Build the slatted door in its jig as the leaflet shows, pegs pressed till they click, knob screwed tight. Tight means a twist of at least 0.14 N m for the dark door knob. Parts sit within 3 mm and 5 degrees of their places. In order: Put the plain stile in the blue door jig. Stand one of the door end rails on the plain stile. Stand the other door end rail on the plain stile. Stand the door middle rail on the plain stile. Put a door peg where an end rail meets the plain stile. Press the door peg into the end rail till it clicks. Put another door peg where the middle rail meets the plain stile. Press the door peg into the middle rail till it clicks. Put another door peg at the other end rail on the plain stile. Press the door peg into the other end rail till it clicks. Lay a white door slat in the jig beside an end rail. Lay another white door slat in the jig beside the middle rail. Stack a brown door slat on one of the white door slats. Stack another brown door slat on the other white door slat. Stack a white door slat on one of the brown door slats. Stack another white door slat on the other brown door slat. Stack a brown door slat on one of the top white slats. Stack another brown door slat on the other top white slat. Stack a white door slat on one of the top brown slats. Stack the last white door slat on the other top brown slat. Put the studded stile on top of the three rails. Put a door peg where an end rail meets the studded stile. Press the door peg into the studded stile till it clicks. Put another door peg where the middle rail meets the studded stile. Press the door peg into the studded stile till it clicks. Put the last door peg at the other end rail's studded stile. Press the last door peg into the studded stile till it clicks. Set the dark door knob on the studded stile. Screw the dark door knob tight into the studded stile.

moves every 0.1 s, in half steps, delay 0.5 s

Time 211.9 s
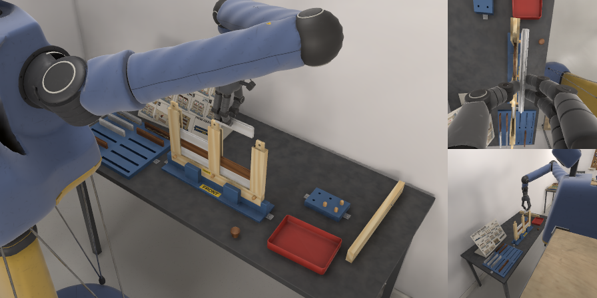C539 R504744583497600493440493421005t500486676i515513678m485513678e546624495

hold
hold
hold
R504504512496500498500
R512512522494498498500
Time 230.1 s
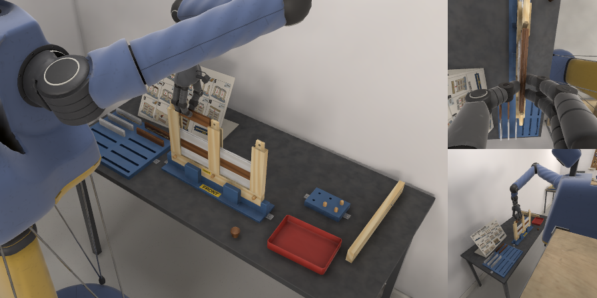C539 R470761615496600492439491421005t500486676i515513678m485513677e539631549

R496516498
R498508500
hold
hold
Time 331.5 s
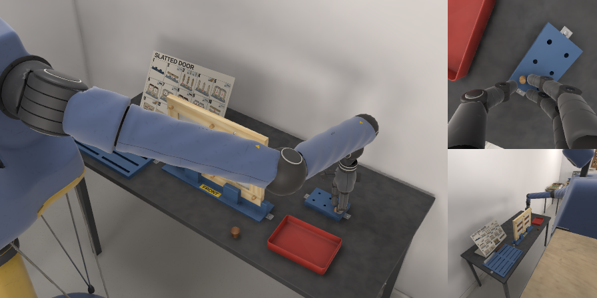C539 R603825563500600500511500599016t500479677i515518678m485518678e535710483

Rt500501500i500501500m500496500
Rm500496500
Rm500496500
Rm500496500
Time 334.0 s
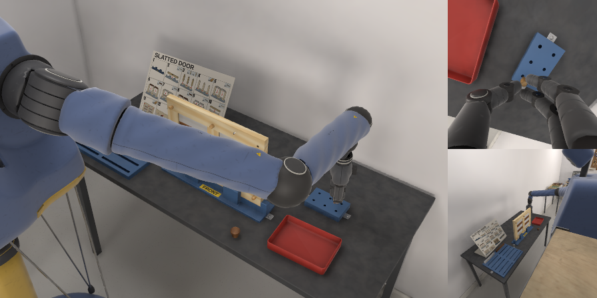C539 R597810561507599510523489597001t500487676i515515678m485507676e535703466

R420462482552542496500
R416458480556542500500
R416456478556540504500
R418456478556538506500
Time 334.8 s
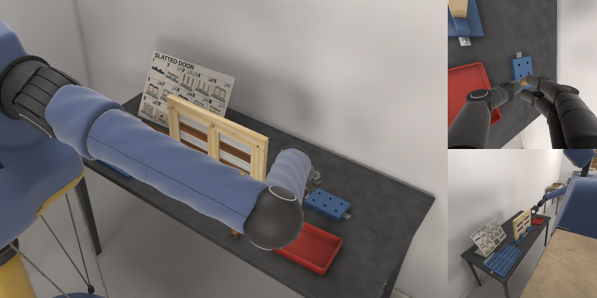C539 R567793554539575553566437541001t500487676i515515678m485507676e520673413

R416456480564528518500
R412454486566526520500
R408452494570524522500
R406450500574520522500
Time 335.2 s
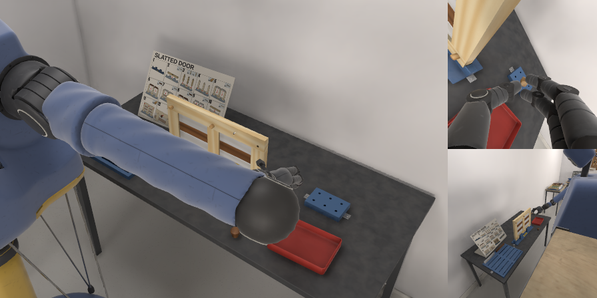C539 R551784551548556567577437497001t500487676i515515678m485507676e517663408

R412452508572516520500
R428458518564512518500e488628520
R454468532550506512500e492606526
R482478538534504506500e494578522
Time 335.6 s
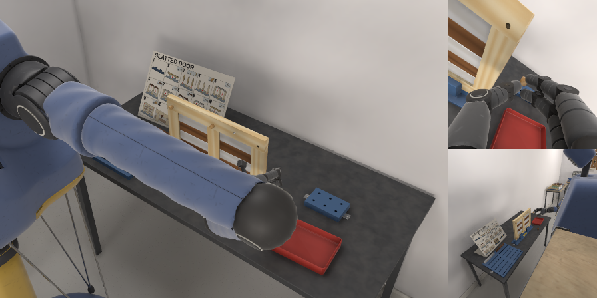C539 R535775548554535576582456463001t500487676i515515678m485507676e517667407

R504490536518502502500
R510498526
hold
R500496502
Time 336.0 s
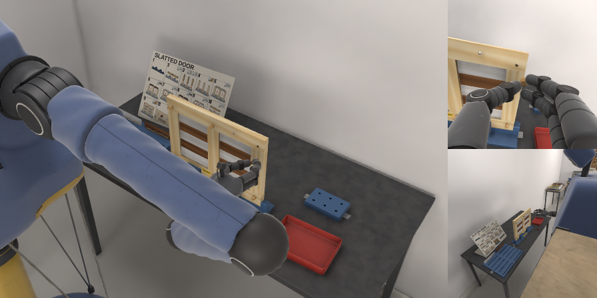C539 R519764552559506581581495442001t500487676i515515678m485507676e515694411

hold
hold
R496496508498500500500
R496492514496500502500
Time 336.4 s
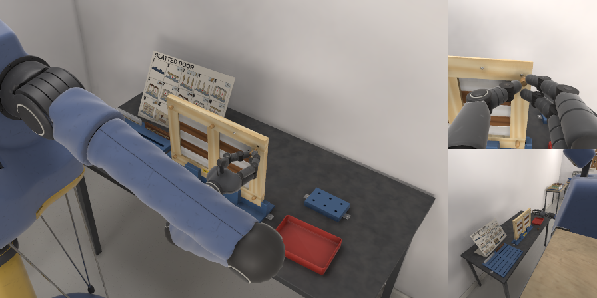C539 R521763557559500581581500441001t500487676i515515678m485507676e515701413

hold
hold
hold
hold
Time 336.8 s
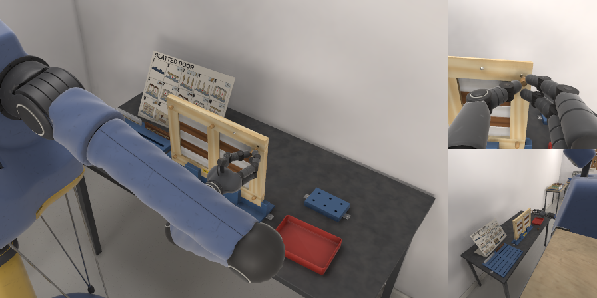C539 R521763558559501581581500441001t500487676i515515678m485507676e515701414

R500498504
R504498508
R504498510t500503499i500493497
R504498510
R504498508
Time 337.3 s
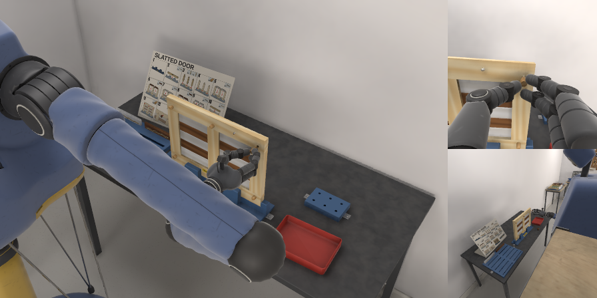C539 R521762559559502581581500441001t500487676i515515678m485507676e515700414

R504496508
hold
hold
hold
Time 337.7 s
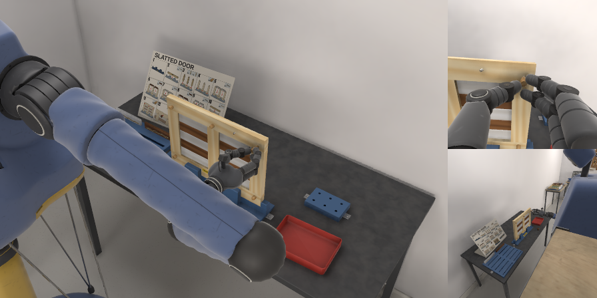C539 R522762561559502581581500441001t500487676i515515678m485507676e516701414

R502496506498500502500
R508494514
R510494518496500502500
R508496516496500502500t500503499i500495498
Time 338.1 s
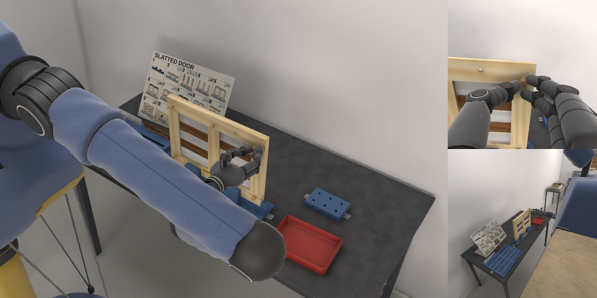C539 R523762562559502581581500441001t500487677i515514678m485507676e516701415

Rt500501499i500498499
R500496502t500499500i500501500m500501500
Rt500498500i500502500m500503500
Rt500497500i500504500m500504500
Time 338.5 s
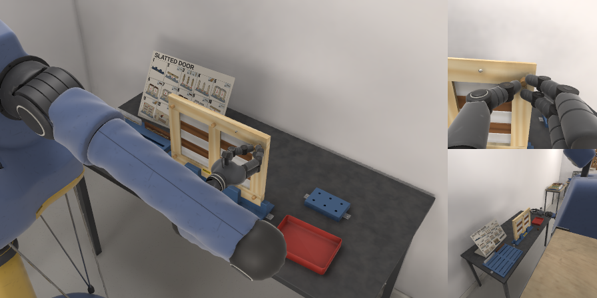C539 R524762564559504580581500441001t500487677i515514678m485507676e516701415

Rt500496500m500504500
Rt500497500i500503500
Ri500499500m500505501
R494498498t500499500i500499500m500505501
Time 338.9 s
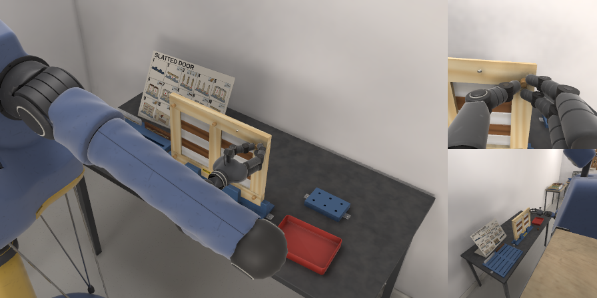C539 R525762565559505580581500441003t500485677i515515678m485507676e516700415

R484498484m500504501
R474496468
R472496458m500502501
R476496460502502500500
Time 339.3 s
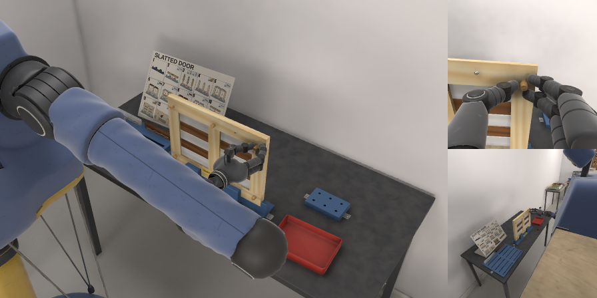C539 R525762565559505580581500441011t500482677i515519678m485511676e517700415

R496494468504506498500
R518492480506510496500
R524494498
R518496514
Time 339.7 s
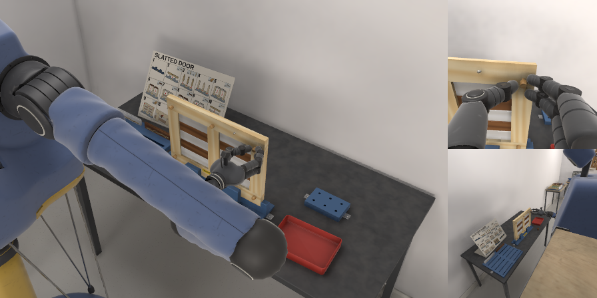C539 R522762560559506581581500441013t500481677i515518678m485516677e516698413

R512494520m500501500
R510494518
R510496516
R510496518
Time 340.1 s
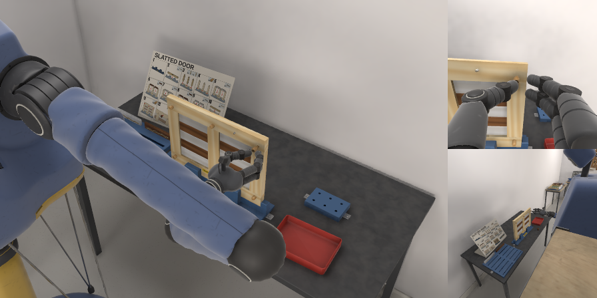C539 R523761555562503578578501437013t500481677i515518678m485516678e515698412

R512496518
R514496518
R512496518t500498501
R512496520
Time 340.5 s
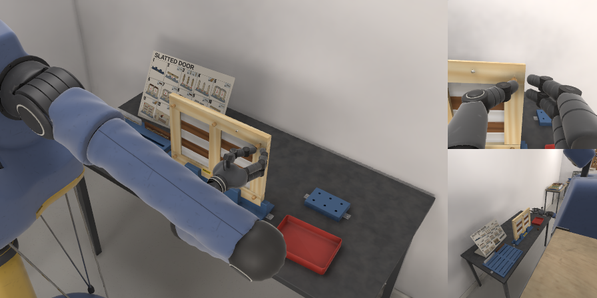C539 R527761559563503578578501437013t500481676i515518678m485517678e516700414

Rt500497502
R506496510502502500500t500496502
Rt500495503
R508496510t500494503
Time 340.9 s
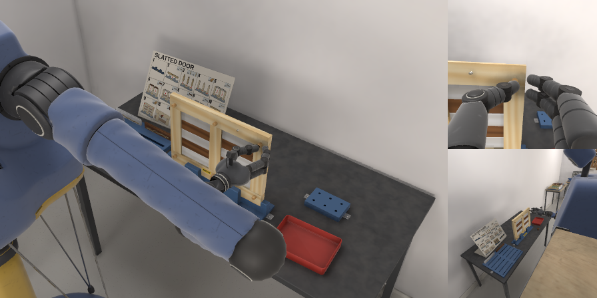C539 R529761561563503578578501437012t500483675i515518678m485517678e516700414

R508496510t500493504
R498496496t500492504
R484496478t500489504i500502500m500503500
R470496462500502498500t500480502i500511500m500511500e498486490
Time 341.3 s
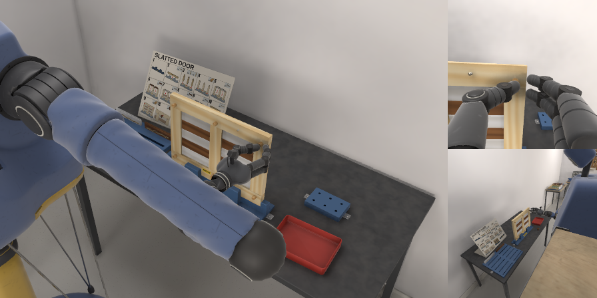C539 R529761563562502578578502438011t500484675i515518678m485517678e516701415

R456498448t500480500i500515500m500515500e498480484
R462502450488500496500t500491498
R472514464474500492500t500499498
R488524480456496484500t500504498
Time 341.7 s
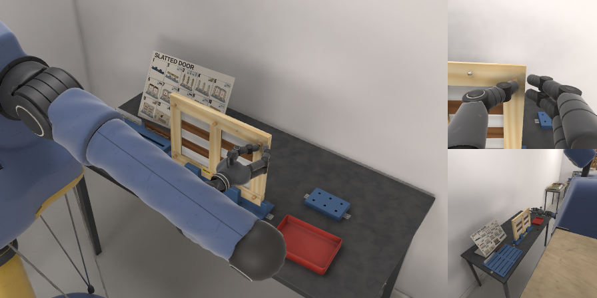C539 R528761561563502578578501437017t500479678i515518678m485518678e516700414

R496536488442490480500t500502499
R500540492432484478500
R498542494428480476500
R496540494428476476500
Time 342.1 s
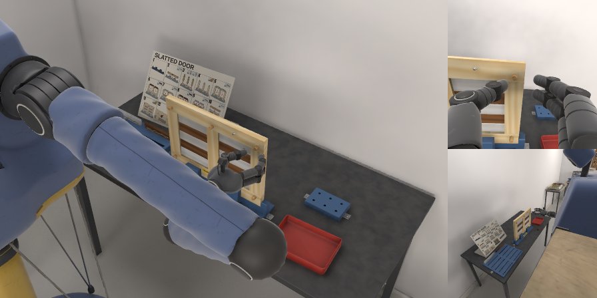C539 R522762552563506578578496438046t500463677i515531678m485531678e515696412

R494540492430472478500
R494540490432466478500
R492542490434462480500
R490542488438456480500
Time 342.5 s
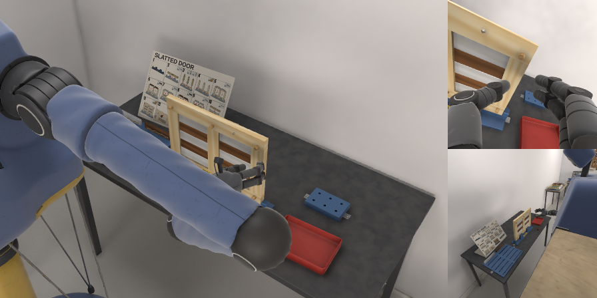C539 R521772550559532574579456457045t500465676i515533678m485533678e517682409

R486542488440454482500
R488542486440450484500
R488544488442448486500
R488542488444446488500
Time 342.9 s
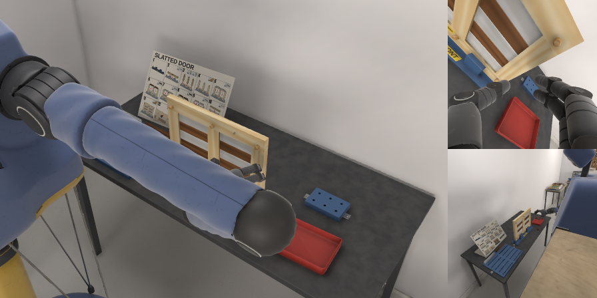C539 R520782548551556565573431502045t500465676i515533678m485533678e517670408

R486542488446444492500
R488540490446442496500
R488540490446442500500
R486538492448440504500
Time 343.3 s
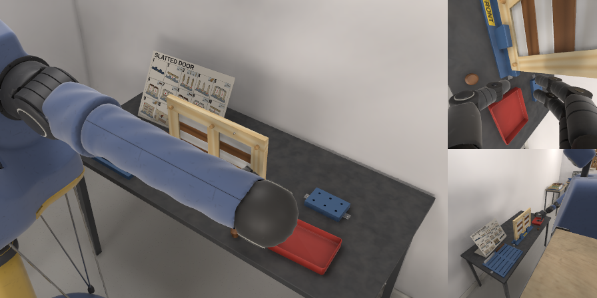C539 R518792545540575554553434553045t500465676i515533678m485533678e518666408

R486536494450440508500e526584564
R484534494452440510500
R484532496456442514500
R484536498462450516500
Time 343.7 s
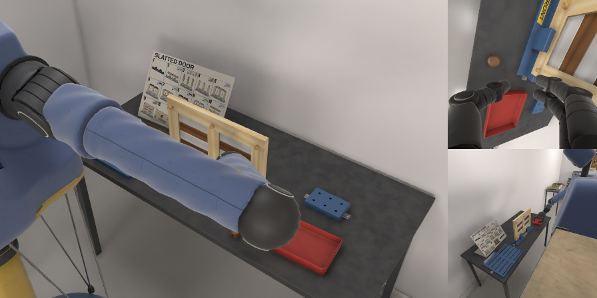C539 R516802542526589537519458589045t500465676i515533678m485533678e520676413

R486538500470462514500
R488536500480476510500
R492532500
R494522500496498502500
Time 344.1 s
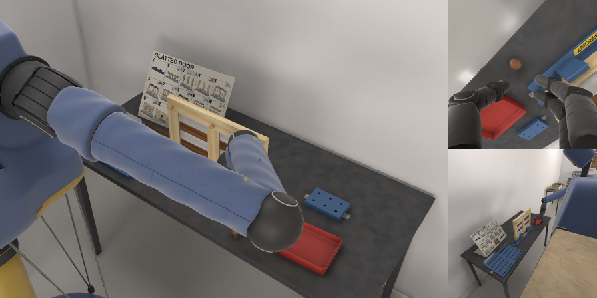C539 R513808540511598517483485597045t500465676i515533678m485533678e524688422

hold
hold
hold
R492514498
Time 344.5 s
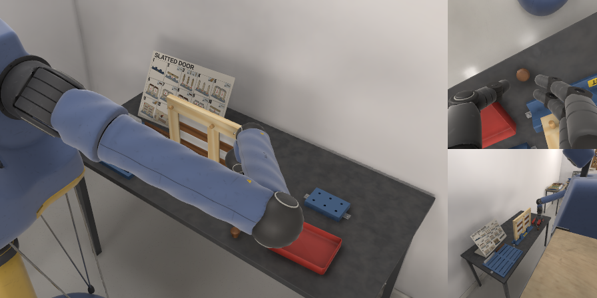C539 R511816539500600501460499592045t500465676i515533678m485533678e527701435

R490530496
R492540496
R498538498
R498532500
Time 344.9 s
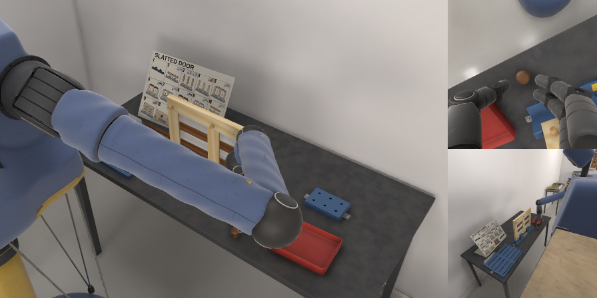C539 R511819539500600500460500592045t500465676i515533678m485533678e527703437

R496522500t500503500i500496500m500497500
R496510500t500504500m500496500
Ri500496500
R498496500t500504500i500496500m500496500
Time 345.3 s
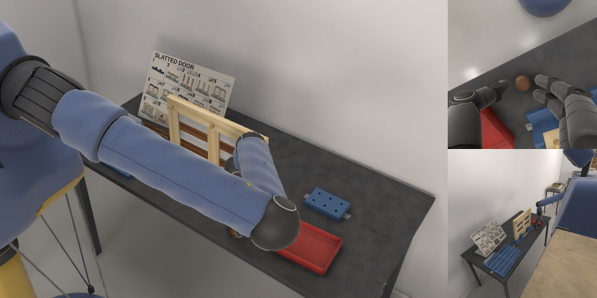C539 R510826538500600500460500592045t500465676i515533678m485533678e526707437

Rt500504500i500496500m500496500
Ri500496500m500496500
Rt500504500i500496500m500496500
Ri500496500m500496500
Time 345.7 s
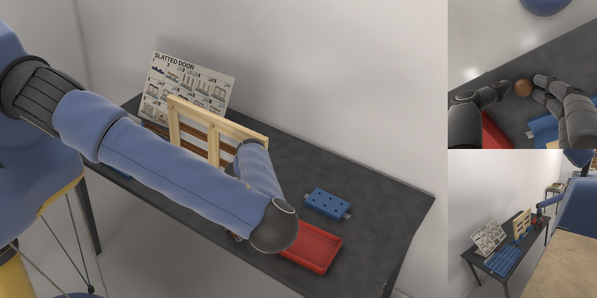C539 R510830538500600500460500592038t500469676i515529678m485530678e525708438

Rt500504500i500496500m500496500
Rt500499500i500496500m500501500
Ri500496500
Rt500503499i500499499m500498499
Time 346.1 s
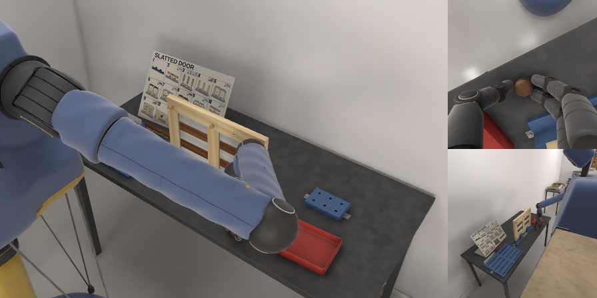C539 R510830538500600500460500592030t500473676i515525678m485525678e525708437

Rt500509498i500496499m500493499
Rt500508498
Rt500508498i500495498m500493498
Ri500494498m500492498
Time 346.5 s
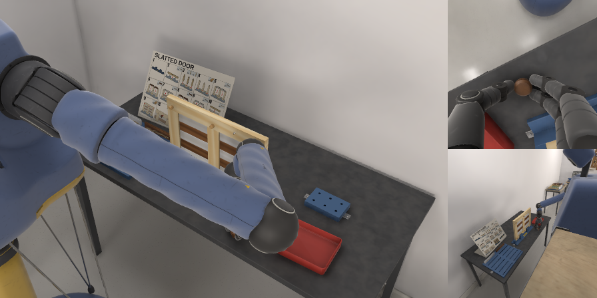C539 R510830538500600500460500592027t500473676i515521678m485525678e525708437

Rt500509497i500493497m500491497
Ri500494498
Rm500491497
R498494500t500510497i500494498
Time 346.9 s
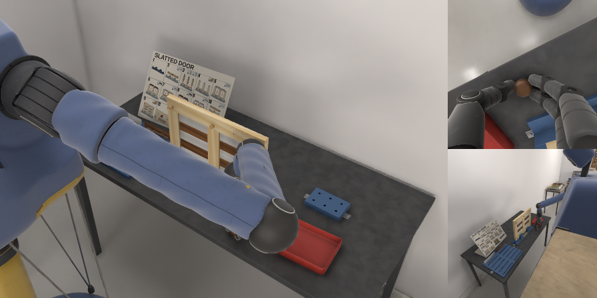C539 R510830538500600500460500592024t500476676i515521678m485524678e525708437

R498474500m500490497
R498452500502498498500
R496432504512494490500i500493498
R496426506522490482500t500511497
R494434510530488476500t500512496m500489497
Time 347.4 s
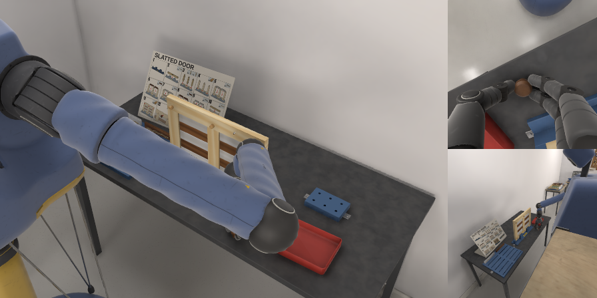C539 R510830538500600500460500592023t500476676i515520677m485523678e525708437

R494448512532488472500i500492498
R494456514534486472500
R494456516532486472500m500488496
R494454516528488474500
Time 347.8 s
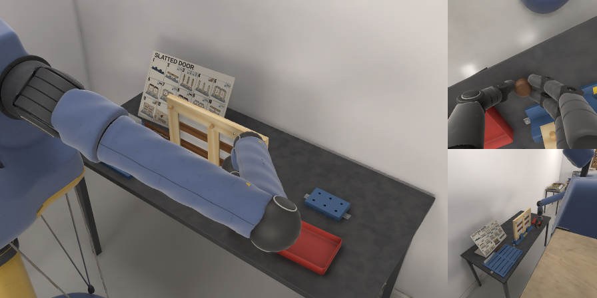C539 R510818539506599508456496590023t500476676i515520677m485523678e525700431

R494454516526492476500
R494454518526492478500
R492454518524490476500
R494456518524492476500
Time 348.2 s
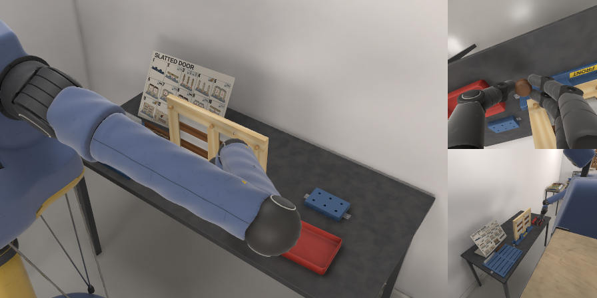C539 R510808543523592530446486583023t500476676i515519677m485523678e522686418

R494456520524492476500
R496456520524494474500
R494456522524494474500
R494458520524494474500
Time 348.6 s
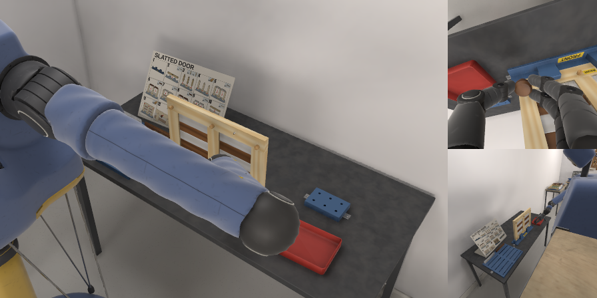C539 R510800547533583545440482578023t500476676i515519677m485523678e520679413

R494454522524494472500
R488452522526494468500
R484450524528496464500
R482450522530496462500e482602514
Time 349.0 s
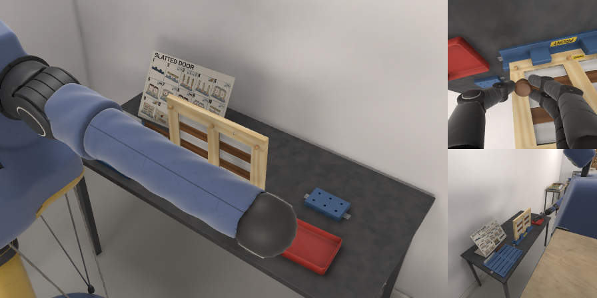C539 R508789552544567560432481571023t500476676i515519677m485523678e518678410

R474436526532496456500
R460418532534496448500
R460420534532498450500e454624512
R474434536524502460500e454604504
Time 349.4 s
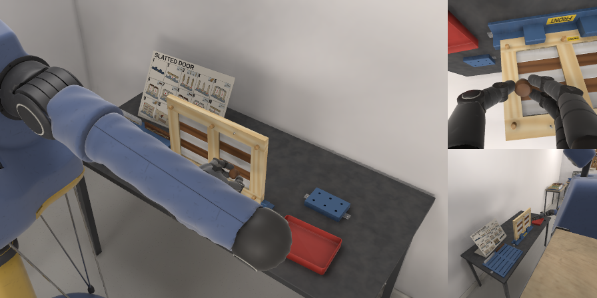C539 R507779557552546572425483564023t500476676i515519677m485523678e516692411

R494460534516502474500e460572498
R508482532e478538498
R510494522
R506498510
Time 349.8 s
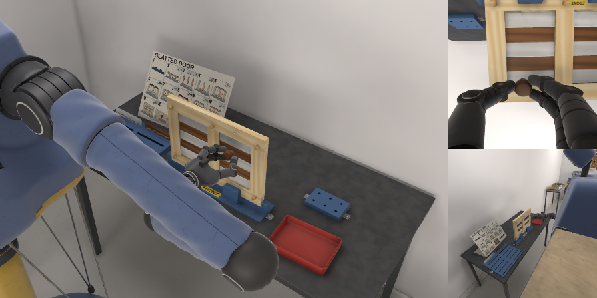C539 R501763564558512581419495559023t500476676i515519677m485523678e510714414

hold
hold
hold
hold
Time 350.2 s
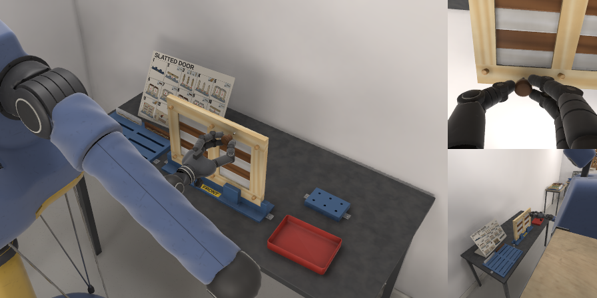C539 R502758570559500581419499559023t500476676i515519677m485523678e505724414

R500498508502500498500
R504500516
R504500514502500498500
hold
hold
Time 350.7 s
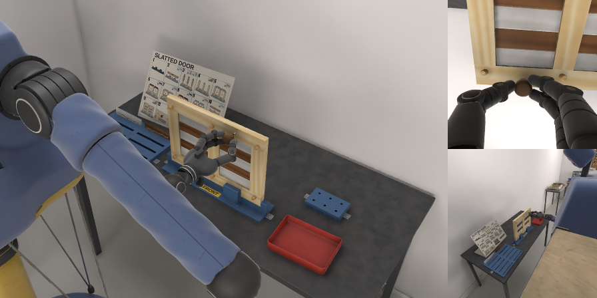C539 R502758570559500581419499559023t500476676i515519677m485523678e505725415

R496496498
hold
hold
R498496502
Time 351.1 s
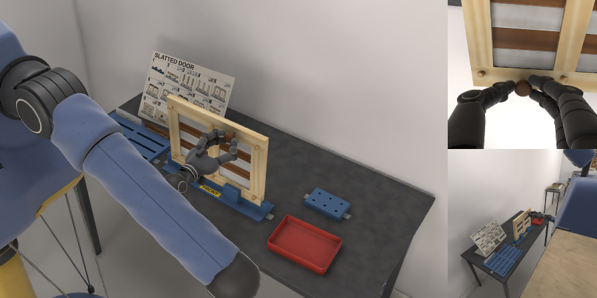C539 R503758573559498581419500559023t500476676i515519677m485523678e504727416

R500496504496500494500
R502496504476498468500
R502496504454498438500
R502494502442500422500
R502494502438500420500
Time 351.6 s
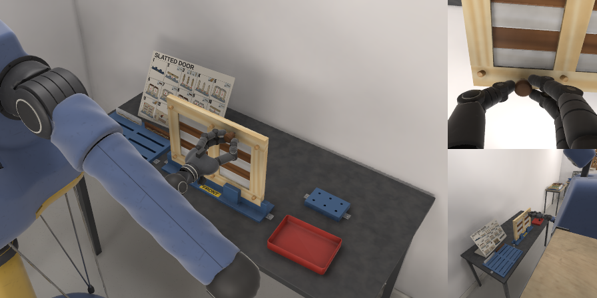C539 R503758573559498581419500559023t500476676i515519677m485523678e504727416

R500494502444500426500e514478500
R500494504454498438500
R500496504468500458500
R500496504484500480500
